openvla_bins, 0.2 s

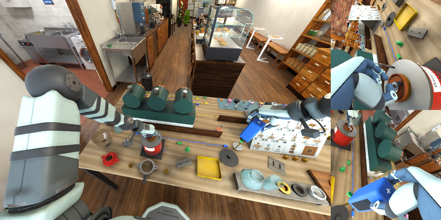R 367 60 451, 1 70 71, -58 -58 58, 35, tips 13 15 104, 20 64 105, 6 64 105, -8 32 49. L -91 153 667, -4 55 83, -98 13 -14, 3, tips 15 -28 90, 15 -51 91, 5 -37 63, -8 -33 56. Base. Head 10 45. Camera 1564, 0 -71 -71

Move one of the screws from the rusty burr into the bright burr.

128 128 128 128 128 128 65 128 128 128 128 128 128 128 128 128 128 128 128 128 134 133 128 128 128 9 128 128 128 128 128 128 128 128 128 128 128 128 128 128 128 128 128
